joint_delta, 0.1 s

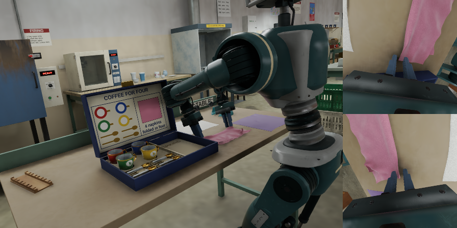R joints 80 41 -107 76 -73 78 -56, 448 -242 24, -35 14 -92, 93 -3 -36, 18. L joints 70 5 -90 56 -84 85 -40, 457 -8 24, -37 -12 -92, -93 2 37, 18. Torso joints 419. Base. Camera -371 860 449, 74 -63 -24, -66 -75 -10

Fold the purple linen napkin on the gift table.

R508508504513485484506500 L510507497520485484512500 B500500500
